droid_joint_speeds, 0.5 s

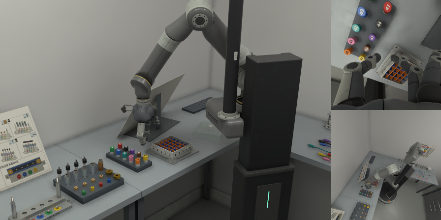R joints -100 37 -32 118 18 39 69, 221 437 98, 6 -4 -100, 87 -49 7, 27, tips 0 -26 176, 30 122 160, 0 24 178, -30 125 157. Torso joints 858. Camera -1583 871 976, 89 -26 -37, -28 -96 1

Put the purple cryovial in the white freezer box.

[0.07, 0.16, 0.14, -0.31, -0.10, 0.12, -0.18, 0.82, 0.000, 0.000, 0.000, 0.000, 0.000, 0.000, 0.000, 0.000, 0.000, 0.000, 0.000, 0.000, 0.000]
